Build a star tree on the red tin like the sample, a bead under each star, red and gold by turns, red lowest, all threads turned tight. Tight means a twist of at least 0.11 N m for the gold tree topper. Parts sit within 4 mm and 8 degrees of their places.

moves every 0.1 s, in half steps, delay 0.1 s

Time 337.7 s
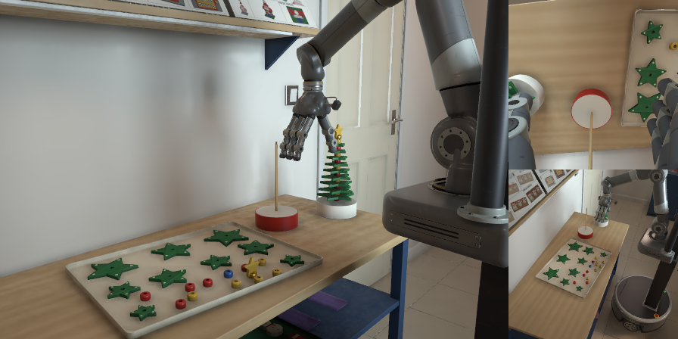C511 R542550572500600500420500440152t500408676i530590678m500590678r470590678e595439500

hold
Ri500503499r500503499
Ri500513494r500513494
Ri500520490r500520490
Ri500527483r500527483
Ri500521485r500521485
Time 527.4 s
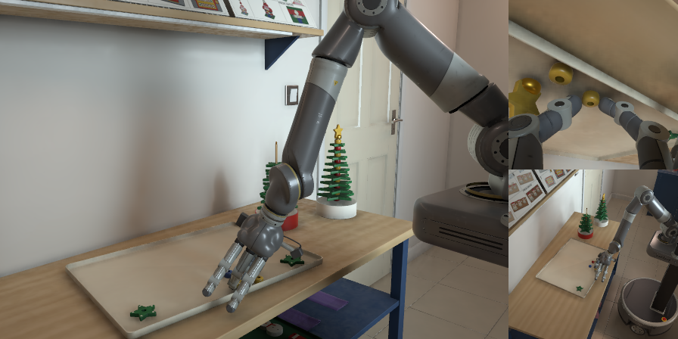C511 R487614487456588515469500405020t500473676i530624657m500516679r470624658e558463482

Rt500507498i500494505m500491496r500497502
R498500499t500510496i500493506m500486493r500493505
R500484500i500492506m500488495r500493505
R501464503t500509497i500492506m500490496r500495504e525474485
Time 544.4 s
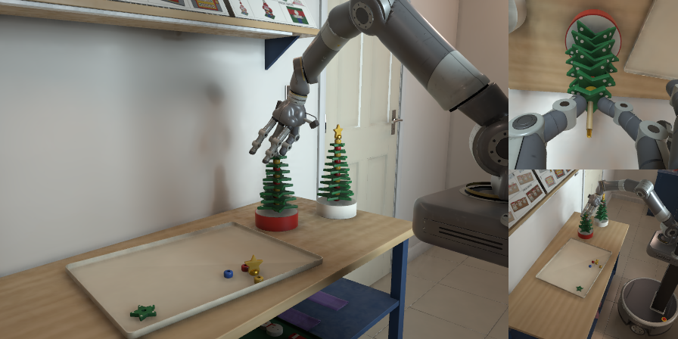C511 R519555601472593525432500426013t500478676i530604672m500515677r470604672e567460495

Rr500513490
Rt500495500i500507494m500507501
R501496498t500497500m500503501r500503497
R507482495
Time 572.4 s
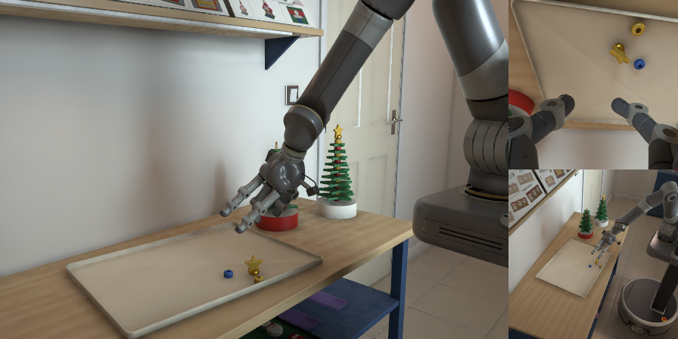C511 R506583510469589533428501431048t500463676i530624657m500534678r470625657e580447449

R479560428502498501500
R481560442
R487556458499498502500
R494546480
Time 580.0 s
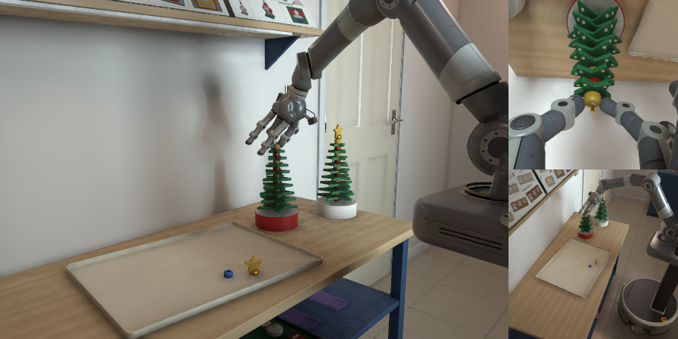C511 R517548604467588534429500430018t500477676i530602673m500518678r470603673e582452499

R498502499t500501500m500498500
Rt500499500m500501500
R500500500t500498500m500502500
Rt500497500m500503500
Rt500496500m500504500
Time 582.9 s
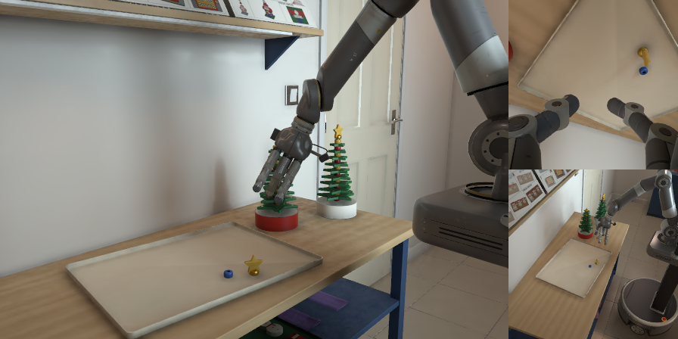C511 R509572534457590502485495401036t500469676i530622659m500529678r470625657e594442484

R467554420498478499500e486518544
R469556425498480499500e480524550
R470560428498482499500e475530552
R476560440497486501500e472532553
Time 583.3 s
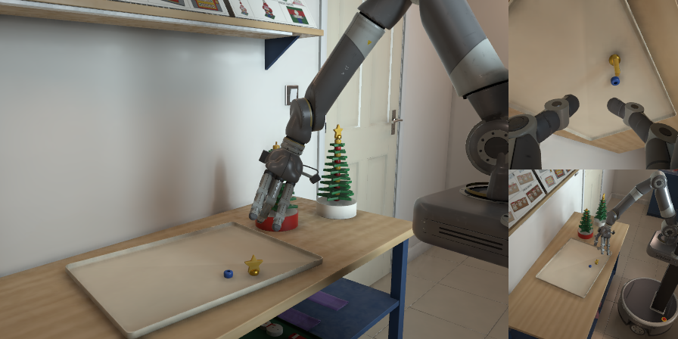C511 R502584516458591494502494400036t500469676i530622659m500529678r470625657e589446492

R482558454497492501500e471534551
R489550472499496502500e478532545
R494540488e485530540
R501524498e493520528
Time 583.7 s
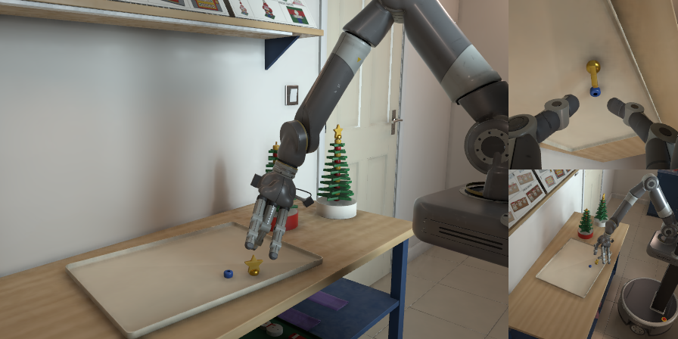C511 R498597505459591490509493401036t500469676i530622659m500529678r470625657e582454502

R502508501
R502502501
hold
Rt500502500i500503498m500499500
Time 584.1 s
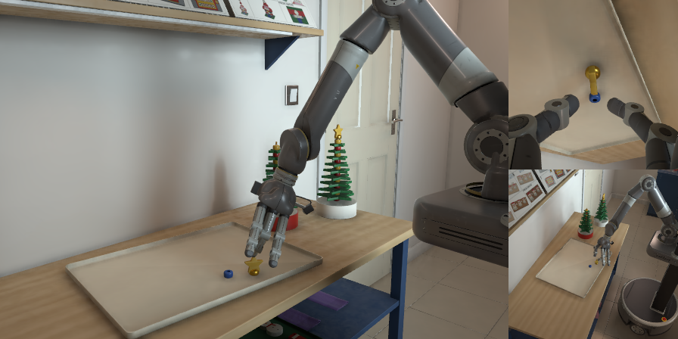C511 R498601505458590490509493401036t500469676i530622659m500529678r470625657e581456506

R500512500t500505500m500495500
R503528499t500505500
R503536499t500505500m500495500
R504534497t500505500m500495500
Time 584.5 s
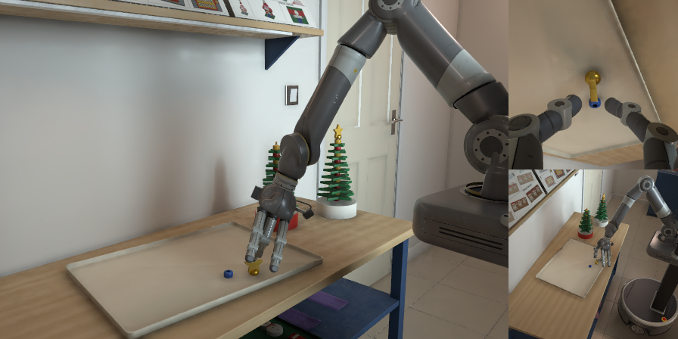C511 R498605505459590490509493401028t500473676i530624657m500525678r470625657e580458508

R503524499t500505500m500495500
R502516501t500505500m500495500
R502512501t500505500m500495500
R500508500t500505500m500495500
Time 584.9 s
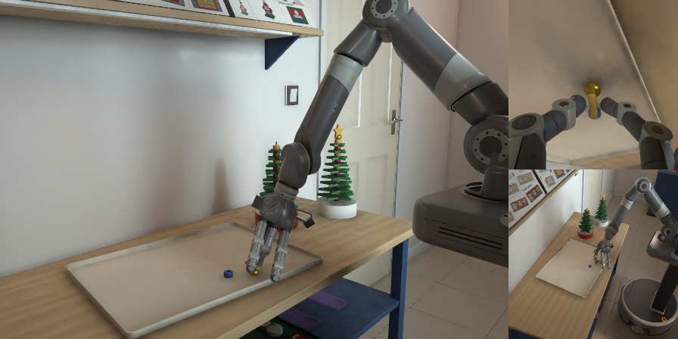C511 R498610505458590490509493401016t500479676i530625657m500519678r470625657e578462512

Rt500505500m500495500
Rt500505500m500495500
Rt500505500m500495500
Rt500502499m500497499
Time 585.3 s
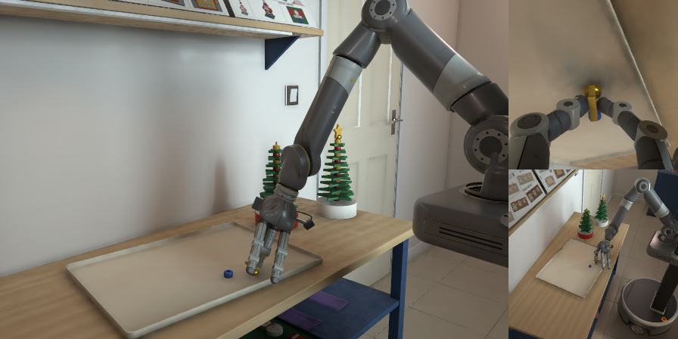C511 R498610505458590490509493401007t500484676i530625657m500514678r470625657e577463513

Rt500510495i500496504m500484492r500496503
Rt500518491i500493506m500472485r500493506
Rt500522489i500493506m500466481r500493506
Ri500492506r500492506
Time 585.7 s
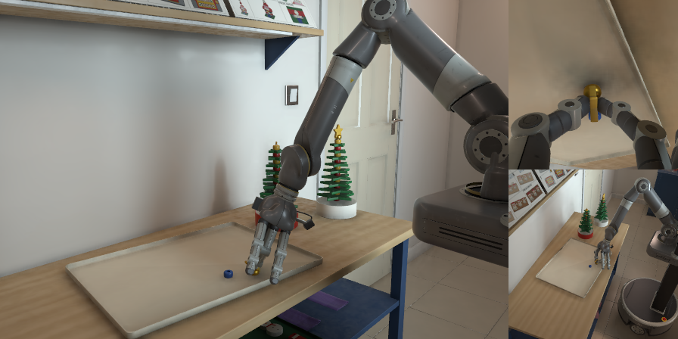C511 R498610505458590490509493401003t500486675i530620661m500512677r470620661e577463513

Ri500492506r500492506
Ri500492506r500492506
Ri500492505r500492505
Ri500492505r500492505
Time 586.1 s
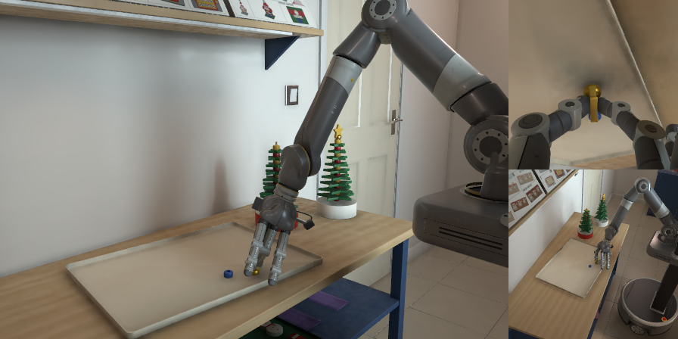C511 R498610505458590490509493401002t500486675i530611668m500512677r470611668e577463513

Ri500493504r500493504
R500486500i500493504r500493504
R502468501
R504446511i500495502r500496502
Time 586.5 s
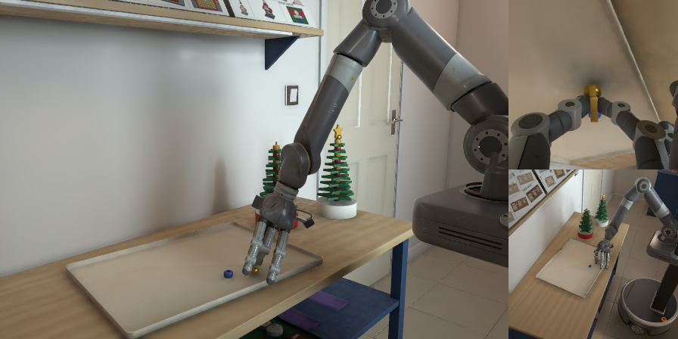C511 R498608505458590490509493401002t500486675i530602673m500512677r470601674e578462512

R506430525
R507420541498508499500i500496501r500497501
R511416556498516499500i500497501
R512418568500524500500r500497501
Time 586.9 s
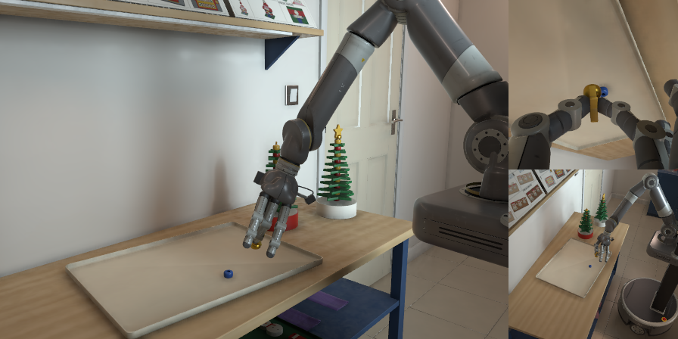C511 R500593512458590492505493400002t500486675i530596675m500512677r470597675e586453505

R513422570500528500500
R512426572501530498500
R513428575501534498500
R513432575500536500500
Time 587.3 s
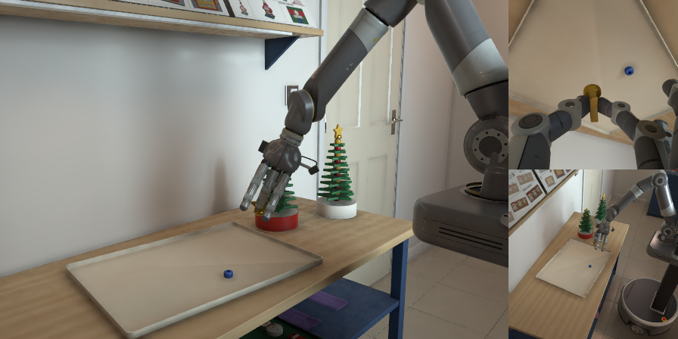C511 R503575528457590501483493402002t500486675i530595676m500512677r470595676e594445495

R514436573500536500500
R513438570500536500500
R511440570501538498500
R513442570501538498500
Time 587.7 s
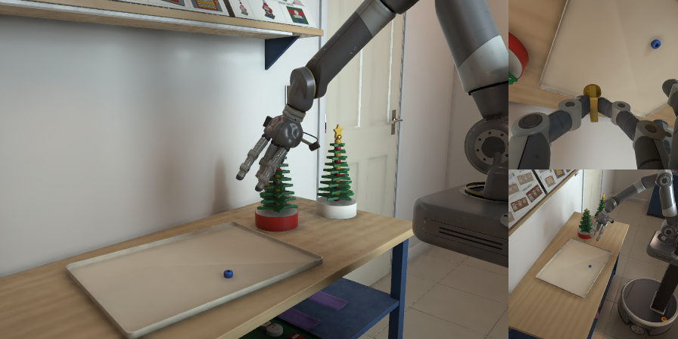C511 R506561544459590512456492410002t500486675i530595676m500512677r470595676e598441488

R513444570503536499500
R513444570502536501500
R512442572500538500500
R512442577501538498500
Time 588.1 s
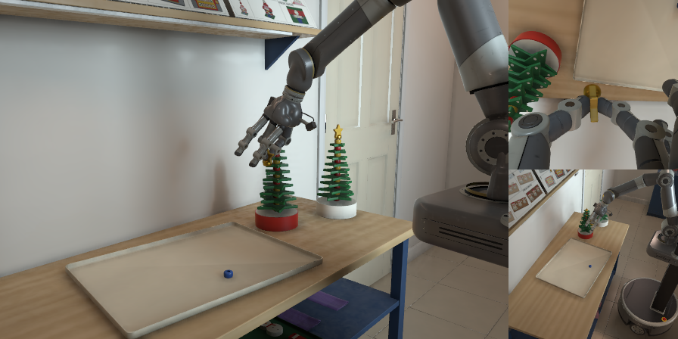C511 R509548560464590524433493426002t500486675i530595676m500512677r470595676e599441485

R514444582503536499500
R514448587502534501500
R517450590500532500500
R517460595500530500500
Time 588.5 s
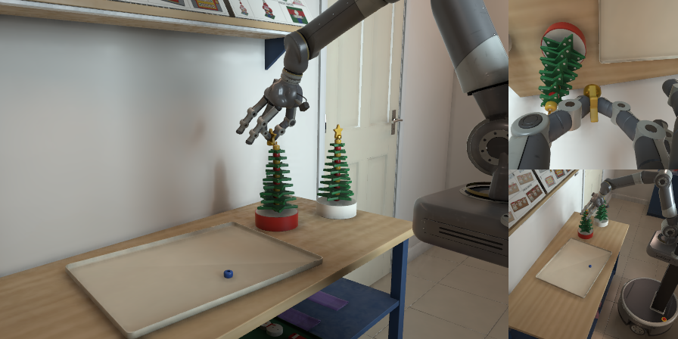C511 R512536579472590532415493447002t500486675i530595676m500512677r470595676e596442487

R515474594501526498500
R513490584503518499500
R512502572502512501500
R512510550
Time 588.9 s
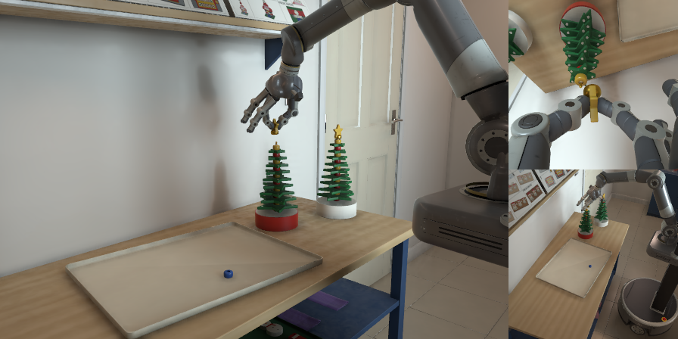C511 R516532598479591537407493463002t500486675i530595676m500512677r470595676e589447495

R506516529502502501500
R503512512
hold
hold
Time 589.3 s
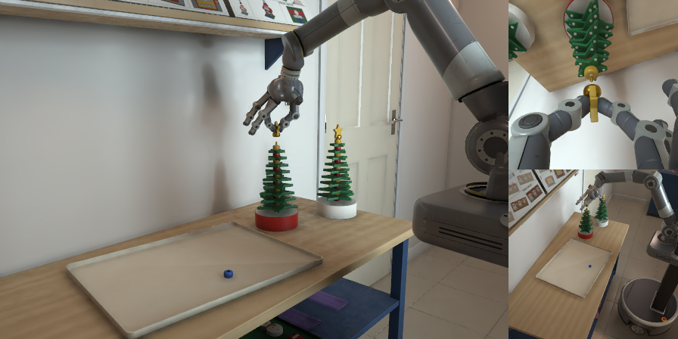C511 R517534604479590537407493465002t500486675i530595676m500512677r470595676e587450500

hold
hold
R500512500
R500524500
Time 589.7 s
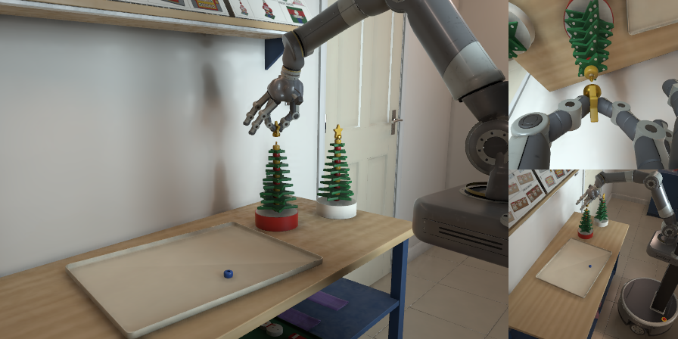C511 R517534604479590538407493464002t500486675i530595676m500512677r470595676e587450499

R500524500
R500514500
R501508498
R501508498
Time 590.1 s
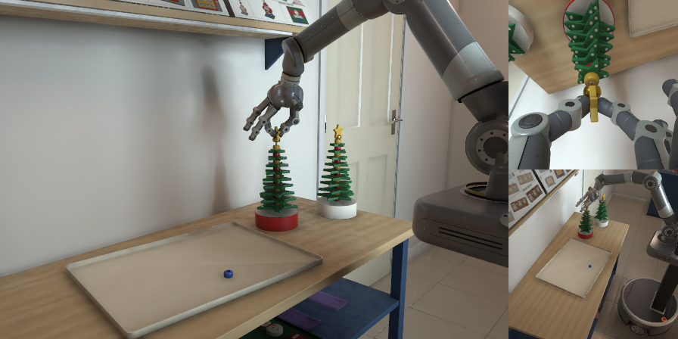C511 R517539604479590538407493464002t500486675i530595676m500512677r470595676e587450500

R500506500
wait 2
Rt500511495m500482492
Rt500500501m500499500
Rt500498500m500501500
Rt500497500m500502500
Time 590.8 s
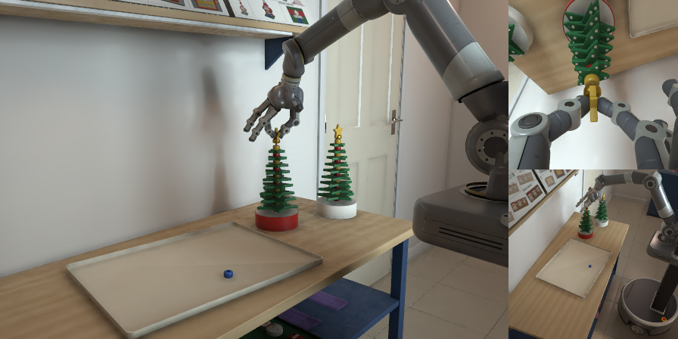C511 R517540604479590538407493464005t500485676i530595676m500513678r470595676e587450500

Rt500497499m500503499
R500502500t500492500i500508496m500508500r500508496
Rt500483500i500519490m500517500r500517491
Rt500481501i500520488m500518501r500517490
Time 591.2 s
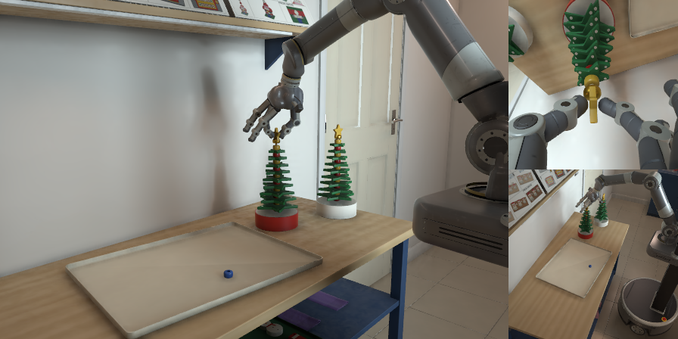C511 R517540604479590538407493464016t500479675i530600674m500519678r470600674e587450500

Rt500486500i500517488m500513500r500516489
Ri500512491m500507500r500513490
Rt500497500i500508494r500510492
Ri500504497r500506495
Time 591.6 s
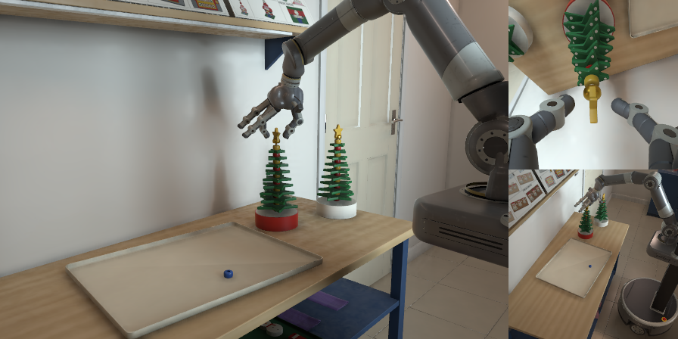C511 R517540604479590538407493464048t500463676i530622659m500535678r470620661e587450500

R498496495502500496500i500501499r500503497
R496490485503500488500
R485490471504500487500i500501499r500501499
R474494461
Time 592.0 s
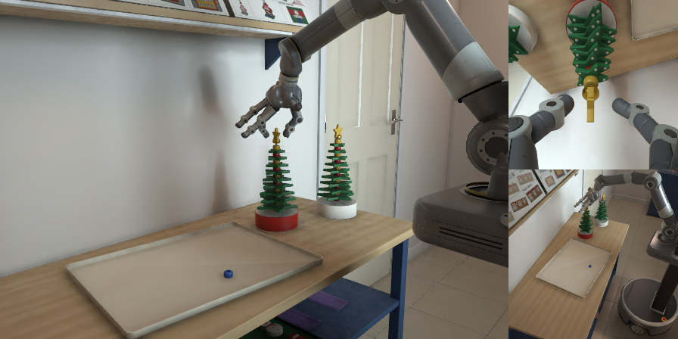C511 R517539602484591539407499464049t500463676i530623659m500535678r470624657e585450499

R463498462
R457500473
R452502488
R450502507
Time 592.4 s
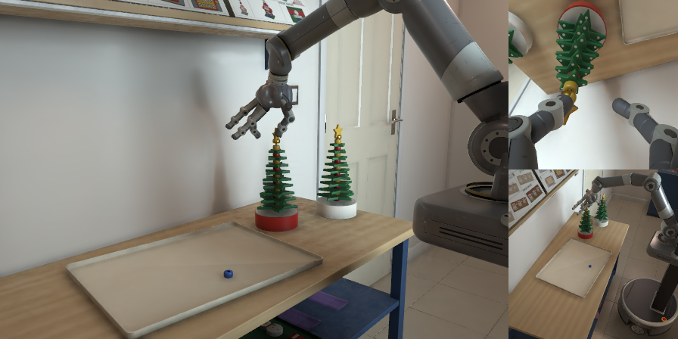C511 R508538595485591540406500465051t500461676i530623659m500535678r470624657e582451495

R460500528
R475500543
R494500550i500502498
R512500548t500501500
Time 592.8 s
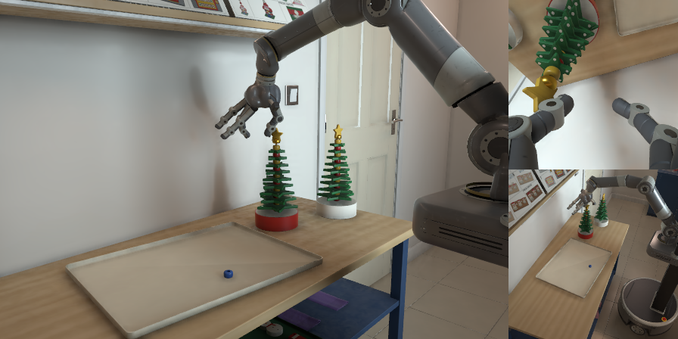C511 R501539601486591539406501465049t500462676i530623659m500535678r470624657e575457500

R530500539
R542500524i500503497
R548500507t500499500
R548500488t500498500e526472477
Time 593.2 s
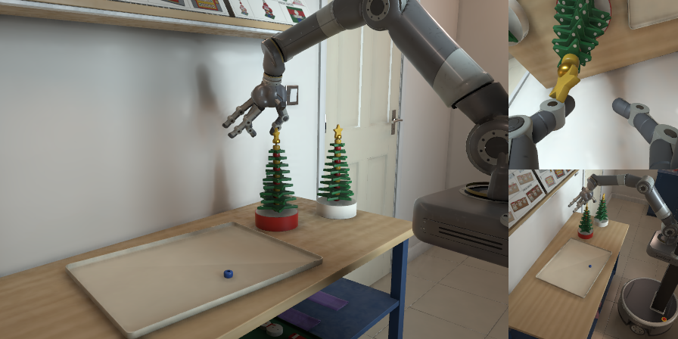C511 R508539608485591540407501464048t500464676i530623659m500535678r470624657e577458505

R539500470
R523500456t500498500
R505500452500500500500
R485500453
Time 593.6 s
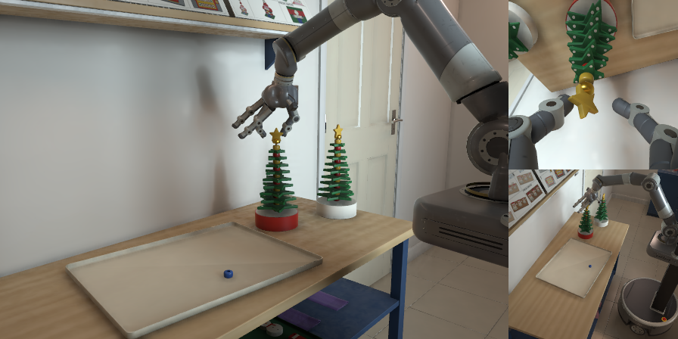C511 R515539601485590540407500464050t500462676i530623659m500535678r470624657e583452499

R467500462
R455500478
R452500499
R454502518t500502500
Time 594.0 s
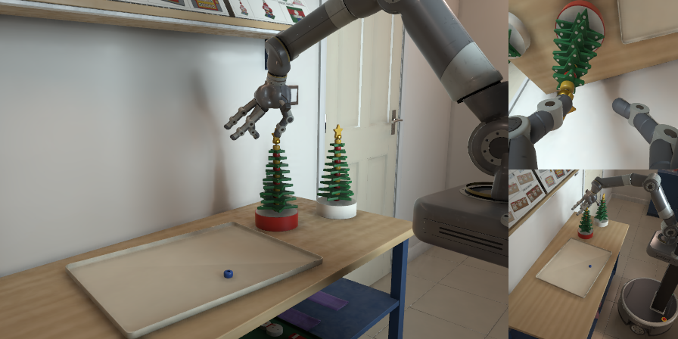C511 R507539595485591540407500464052t500460676i530623659m500535678r470624657e581451495

R464500534
R481500544t500502500
R501500549
R520500547
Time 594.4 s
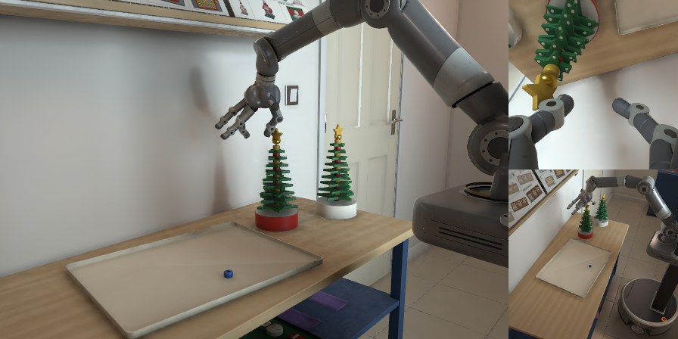C511 R501539602486591539407501464049t500463676i530623659m500535678r470624657e575457501

R535500534
R545500517
R550500497
R545500480t500499500
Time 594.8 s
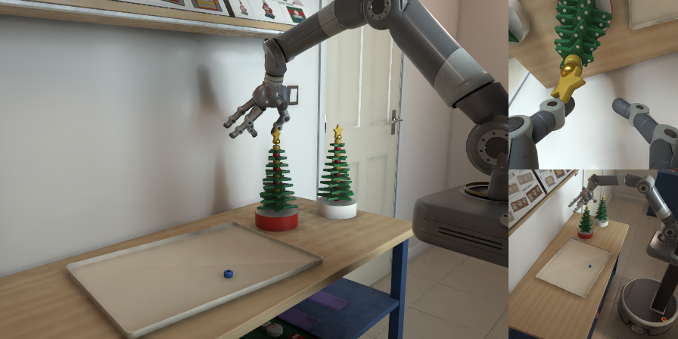C511 R509539608485591540407500464048t500464676i530623659m500535678r470624657e577458504

R532500465
R515500454t500498500
R498500453
R479500457
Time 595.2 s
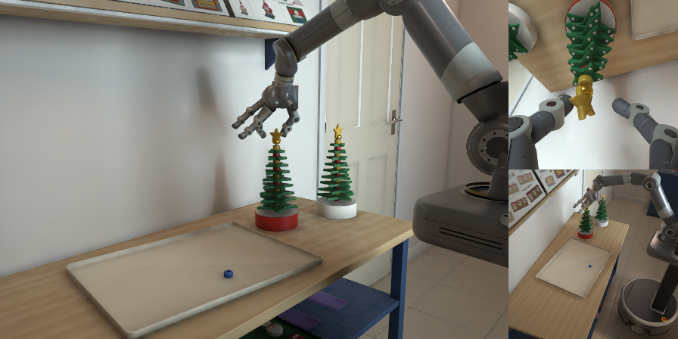C511 R514539600485590540407500464050t500462676i530623659m500535678r470624657e584451498

R462500468
R452500484
R452500504t500502499
R456502523
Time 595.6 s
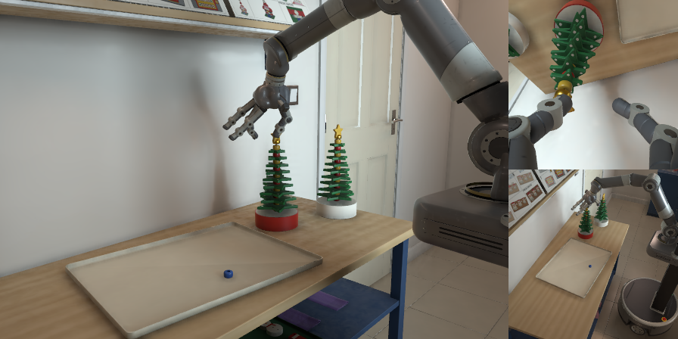C511 R506539595485591540407500464052t500460676i530623659m500535678r470624657e581451496

R470502539t500503499
R489500550t500502500
R508498548
R527500542t500500501
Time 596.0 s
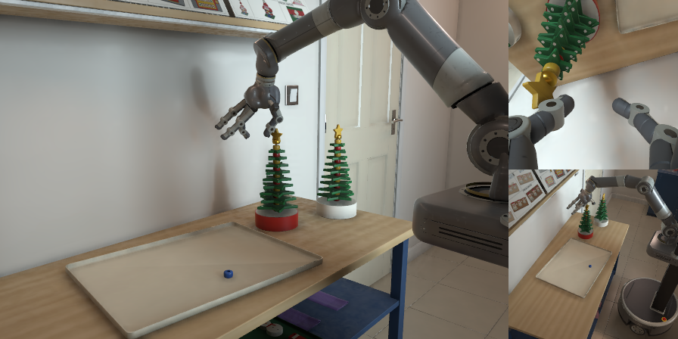C511 R501539603486591539407501464048t500464675i530623659m500535678r470624657e575458502

R540500528t500499501
R548500512t500498501e521482492
R548500492
R542500473t500498501
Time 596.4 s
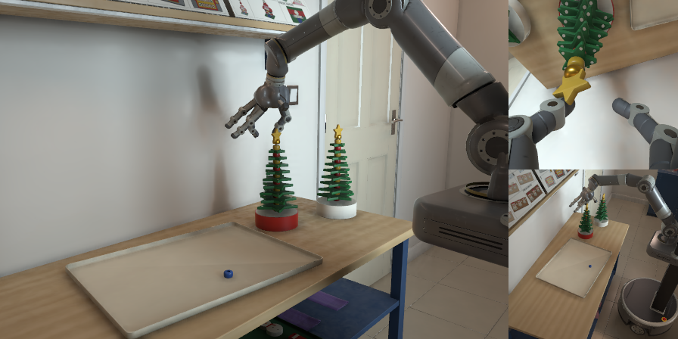C511 R510539608485591540407500464048t500464676i530623659m500535678r470624657e578457504

R528500460t500498500
R509500453t500498500
R488500452
R471500459
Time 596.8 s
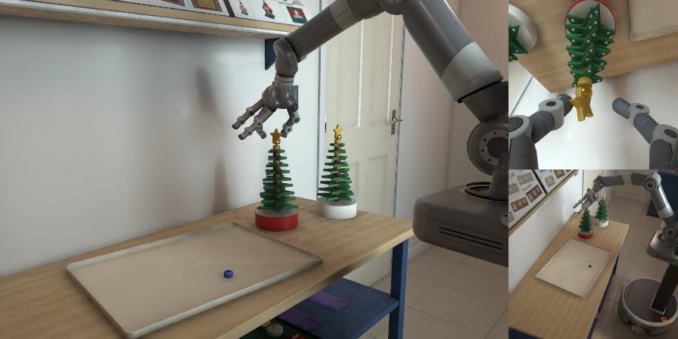C511 R514539599485590540407500464051t500461676i530623659m500535678r470624657e583451498

R459500474
R452500493
R453502511t500502500
R461502530
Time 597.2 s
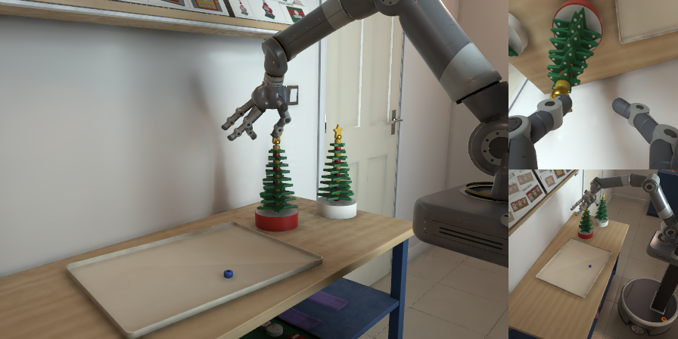C511 R505539595485591540407500464052t500460676i530623659m500535678r470624657e580452496

R477500544t500503499
R496500551
R513500546
R533500538
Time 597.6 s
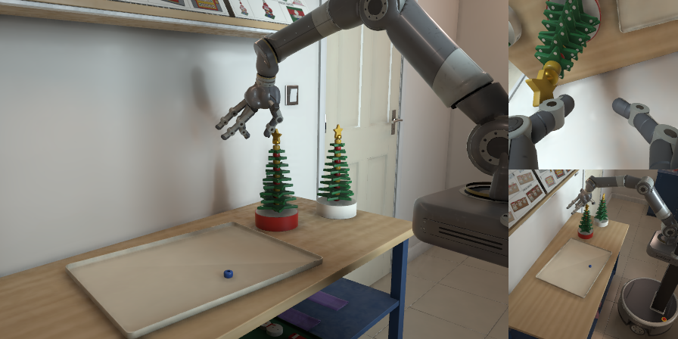C511 R501539604486591539407501464048t500463675i530623659m500535678r470624657e575458502

R544500523
R549498504t500499501
R545500484t500498501
R538500467
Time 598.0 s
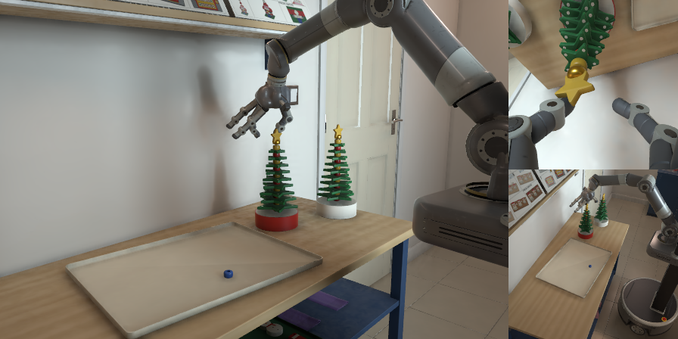C511 R511539608485591540407500464048t500464675i530623659m500535678r470624657e579456504

R523500462
R509500467t500498500
R501500479t500499500
hold
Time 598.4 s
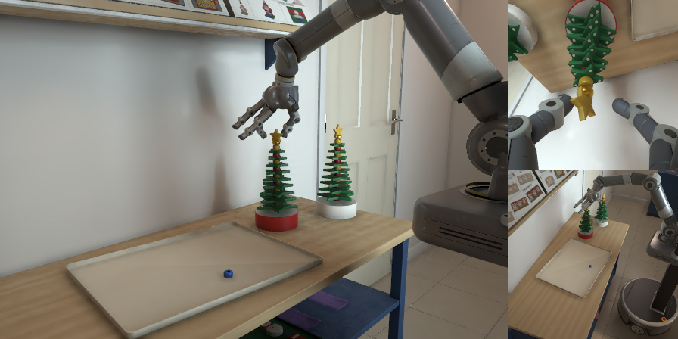C511 R515539601485590540407500464050t500461676i530623659m500535678r470624657e584451498

R501500503
R507500514
R508500520t500501500
hold
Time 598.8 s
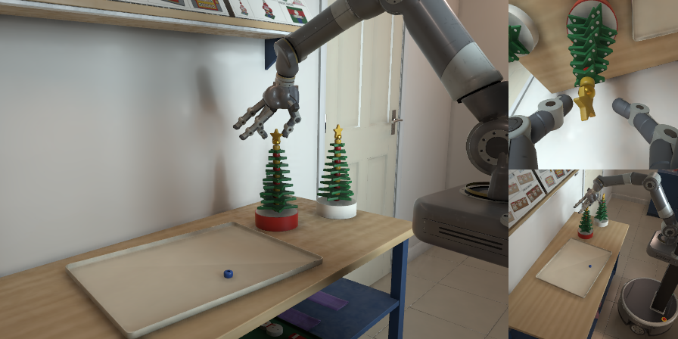C511 R516539602485591540407500464051t500461676i530623659m500535678r470624657e584451498

hold
hold
hold
R504500502499484502500t500506500i500502498m500495500
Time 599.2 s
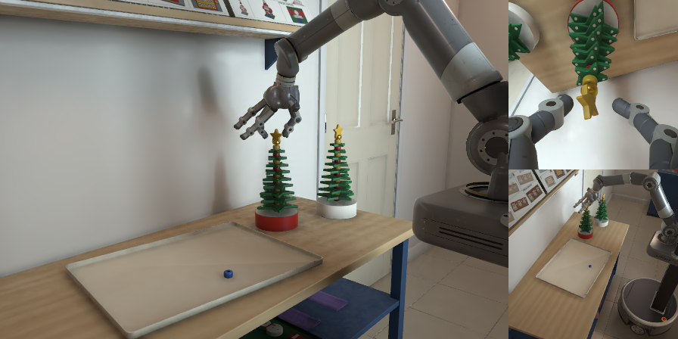C511 R516539603485591540407500464050t500462676i530623659m500535678r470624657e584451499

R507500503498470504500
R508500506497464505500t500506500m500495500
R505502504497462505500t500506500m500495500
R505502504496464503500t500506500m500495500
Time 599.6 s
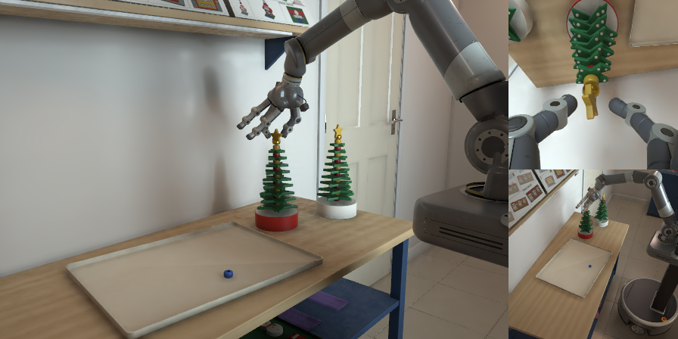C511 R517540603475591534417498444039t500468676i530622660m500530678r470624657e589450502

R505500503496464503500t500506500m500495500
R506500505496464505500t500506500m500495500
R506502505496466505500t500506500m500496500
R503502504498480504500t500505500m500496500
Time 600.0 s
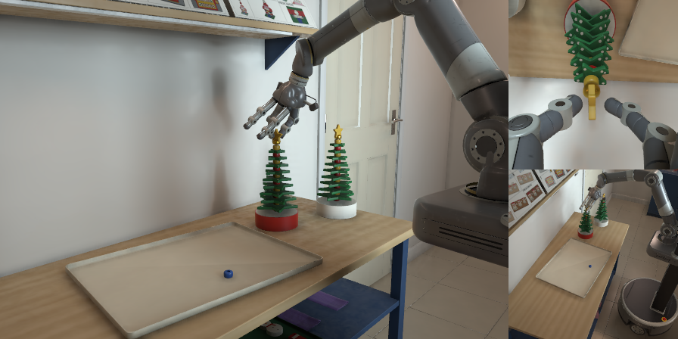C511 R518540604465591524435495424026t500475676i530622660m500524678r470624657e595451508

R499500502499494502500t500505500m500496500
Rt500505500m500496500
Rt500505500m500496500
Rt500505500m500496500
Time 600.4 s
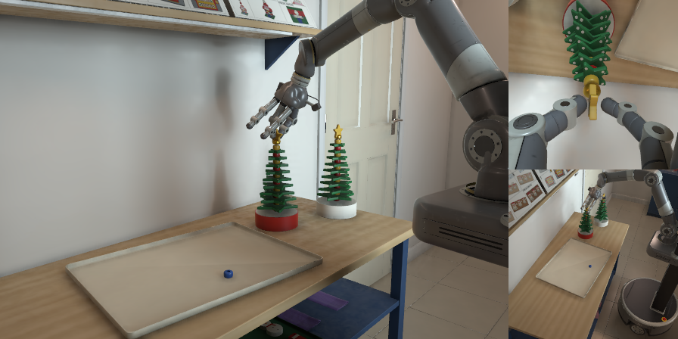C511 R518540604463590521440493420016t500480676i530622660m500520678r470624657e597452511

Rt500505500m500496500
Rt500505500m500495500
Rt500501500m500495500
Rm500495500
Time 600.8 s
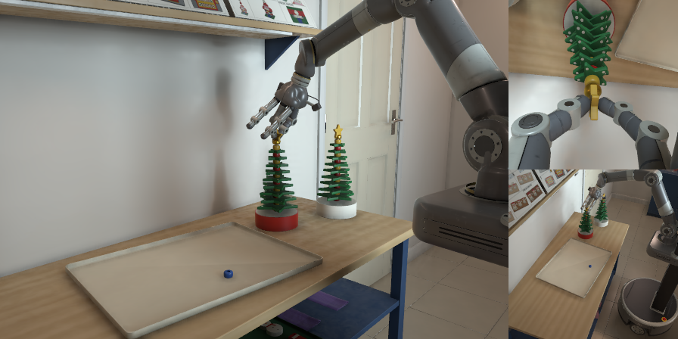C511 R518540604463590521440493420007t500485676i530622660m500515678r470624657e597452511

Rt500507497m500492496r500499501
R500502500500502500500t500519491i500499500m500476487r500496504
R501502498500516500500t500529485i500496503m500463477r500493506
R500502496500530500500t500530483i500493505m500459474r500492506
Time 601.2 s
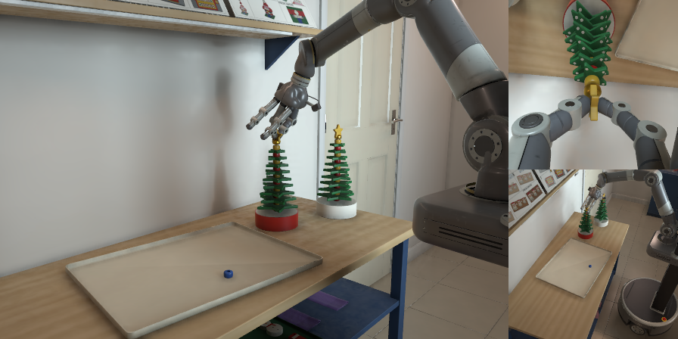C511 R518540604463590521438493422003t500486675i530619662m500512677r470622659e597452511

R498504495500536500500i500495504r500492506e474494470
R498504495500538500500i500497502r500492506
R496504494500538500500i500499501r500492505
R496506494500538500500r500492505
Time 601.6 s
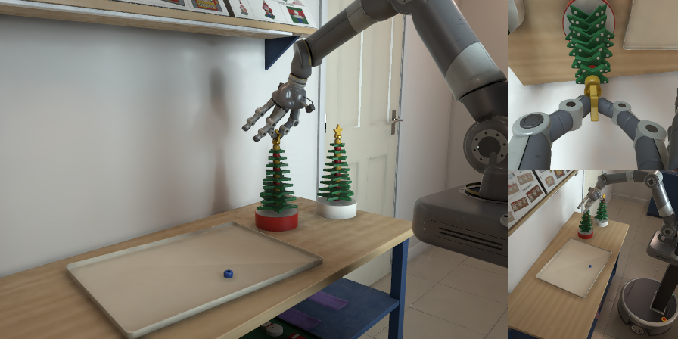C511 R518540604470590531419493441002t500487675i530610669m500512677r470612667e593450505

R495506496498536499500i500497502r500492505
R494504495499538497500i500498501r500492505
R494506495501538498500r500492505
R494506495500538500500i500498501r500492504
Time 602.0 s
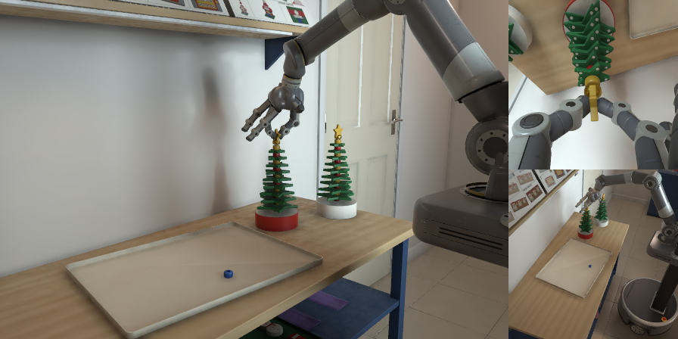C511 R517540604480590538406493466002t500487675i530607671m500512677r470602673e587451501

R494506495500538500500t500529484i500496502r500495502
R493506497498538499500
R491506496498538499500i500496502r500498501
R493506497500538500500i500496502
